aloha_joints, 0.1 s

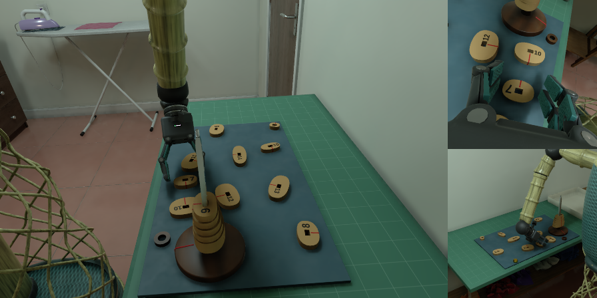R joints 98 -11 31 97 98 74 2, 584 -30 48, 7 -71 -71, -100 -10 0, 75. Torso joints 818. Camera 653 -638 498, 5 84 -54, 99 -9 -5
[1.718, -0.189, 0.542, 1.696, 1.714, 1.295, 0.042, 0.67, 0.818]

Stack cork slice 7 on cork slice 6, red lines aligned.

[1.708, -0.189, 0.532, 1.691, 1.700, 1.287, 0.041, 0.67, 0.818]
